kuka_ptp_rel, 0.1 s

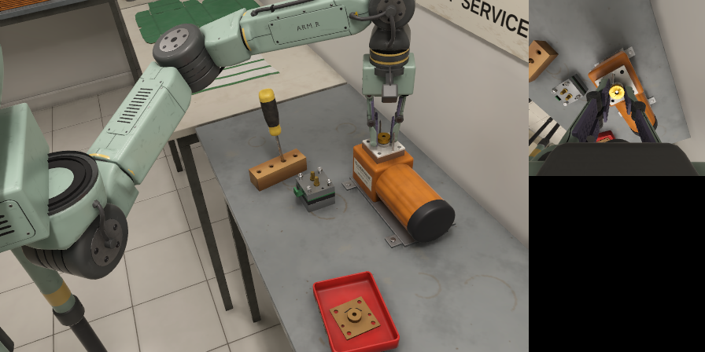R joints -50 107 79 82 -105 -103 -96, 778 69 137, 0 0 -100, 87 -49 0, 23. Torso joints 618. Base. Camera 375 -552 665, 19 74 -64, 93 -34 -11

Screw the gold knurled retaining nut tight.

PTP_REL {A1 -0.12, A2 0.90, A3 0.78, A4 -0.14, A5 -1.01, A6 0.64, A7 -4.32}
GRIP(30.1)
SET_torso({t1 -1.6})
